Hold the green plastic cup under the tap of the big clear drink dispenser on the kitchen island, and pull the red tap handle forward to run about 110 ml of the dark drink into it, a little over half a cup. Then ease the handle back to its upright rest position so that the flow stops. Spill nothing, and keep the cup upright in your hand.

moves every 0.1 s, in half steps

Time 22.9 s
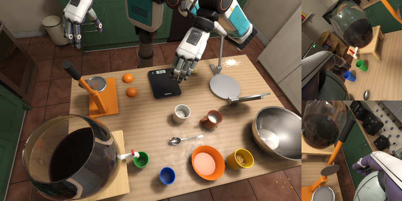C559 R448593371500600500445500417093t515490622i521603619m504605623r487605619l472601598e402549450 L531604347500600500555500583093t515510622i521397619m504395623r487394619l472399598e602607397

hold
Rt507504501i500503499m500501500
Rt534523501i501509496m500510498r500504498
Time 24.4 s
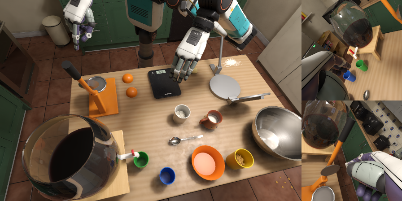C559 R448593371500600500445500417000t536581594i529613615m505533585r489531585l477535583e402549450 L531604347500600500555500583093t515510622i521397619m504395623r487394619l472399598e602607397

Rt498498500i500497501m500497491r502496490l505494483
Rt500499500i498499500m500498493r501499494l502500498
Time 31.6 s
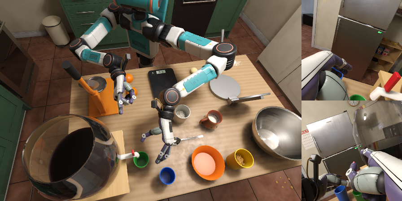C559 R491638329577540451458475413000t533578595i526640592m505529574r491526571l480529568e407655425 L506655286434557451441500580085t515503622i521402621m504401623r488401620l471403601e586622381

hold
hold
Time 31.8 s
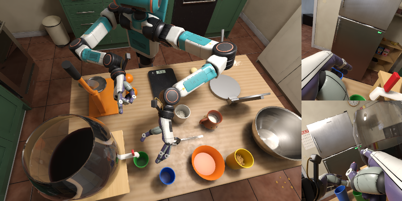C559 R491638329577540451458475413000t533578595i526640592m505529574r491526571l480529568e407655425 L506655286434557451441500580085t515503622i521402621m504401623r488401620l471403601e586621381

hold
Re496490500
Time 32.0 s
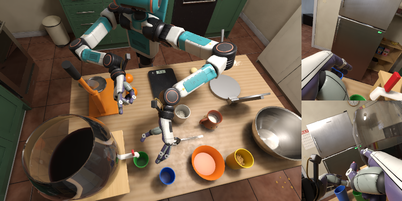C559 R491638329577540451458475413000t533578595i526640592m505529574r491526571l480529568e407655425 L506656286434557452441500580085t515503622i521402621m504401623r488401620l471403601e586621381

R502500502e488462502
Re482438506
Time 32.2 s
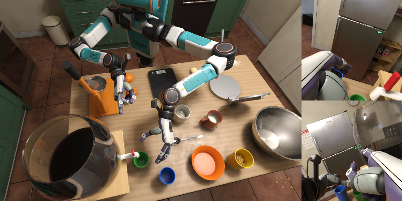C559 R492639329577540451458475413000t533578595i526640592m505529574r491526571l480529568e406651425 L506656286434558452441500580085t515503622i521402621m504401623r488401620l471403601e586622381

Re484428508
Re492428506
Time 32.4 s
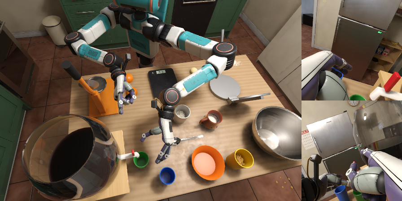C559 R492639329577540451457475413000t533578595i526640592m505529574r491526571l480529568e404644426 L506655286434557451441500580085t515503622i521402621m504401623r488401620l471403601e586621381

Re492430510
Re500430508
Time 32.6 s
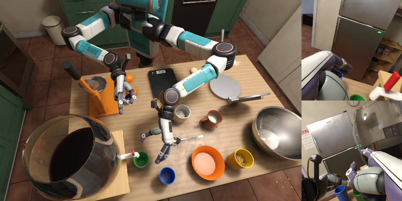C559 R491639329577540451457475413000t533578595i526640592m505529574r491526571l480529568e403636427 L506656286434558452441500580085t515503622i521402621m504401623r488401620l471403601e586621381

R500498502
Re500480504 L500498502
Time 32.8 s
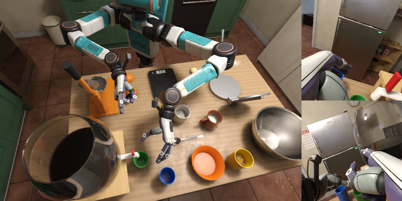C559 R492638330577540451458475413000t533578595i526640592m505529574r491526571l480529568e404631428 L507655287434557451440500580085t515503622i521402621m504401623r488401620l471403601e586621381

L496500500
hold
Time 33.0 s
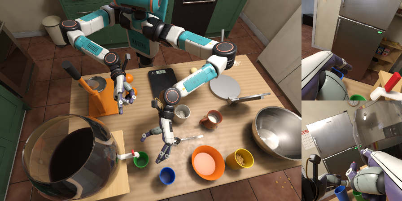C559 R491639329577540451457475413000t533578595i526640592m505529574r491526571l480529568e403630428 L506655286434557451441500580085t515503622i521402621m504401623r488401620l471403601e586621381

hold
L494520496t500499500i500501500m500501500r500501500l500501500
